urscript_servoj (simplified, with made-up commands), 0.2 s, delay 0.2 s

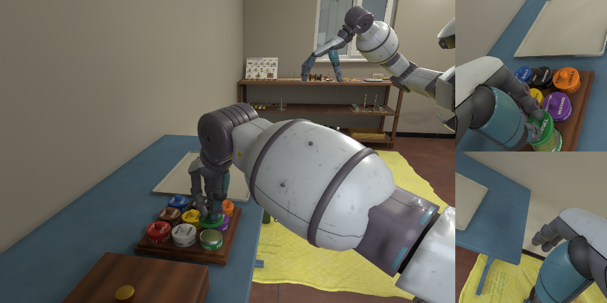R joints 117 76 -43 126 -97 97 -135, 590 -363 1117, 0 0 -100, 100 0 0, 119, tips 21 -14 152, 30 130 154, 6 130 155. L joints 90 77 -44 105 91 -66 -10, 714 449 905, 0 0 -100, -84 54 0, 4, tips 21 -46 153, 35 -69 155, 9 -70 154. Torso joints 285. Base. Camera 439 960 1265, 39 -85 -35, -91 -40 -2
right: servoj([2.0412, 1.3300, -0.7499, 2.1990, -1.6915, 1.6967, -2.3539])
right: rq_move(0)
right: set_thumb([0.021, -0.014, 0.152])
right: set_index([0.030, 0.130, 0.154])
right: set_middle([0.006, 0.130, 0.155])
left: servoj([1.5782, 1.3455, -0.7753, 1.8249, 1.5953, -1.1460, -0.1670])
left: rq_move(247)
left: set_thumb([0.021, -0.046, 0.153])
left: set_index([0.035, -0.069, 0.155])
left: set_middle([0.009, -0.070, 0.154])
set_torso([0.285])
set_base([0.000, 0.000, 0.0000])

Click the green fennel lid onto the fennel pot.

right: servoj([2.0419, 1.3295, -0.7501, 2.1993, -1.6922, 1.6983, -2.3539])
left: servoj([1.5611, 1.3635, -0.7737, 1.8181, 1.6101, -1.1339, -0.1905])
left: rq_move(255)
left: set_thumb([0.023, -0.056, 0.150])
left: set_index([0.033, -0.062, 0.152])
left: set_middle([0.009, -0.066, 0.152])
set_base([0.000, 0.000, -0.0002])
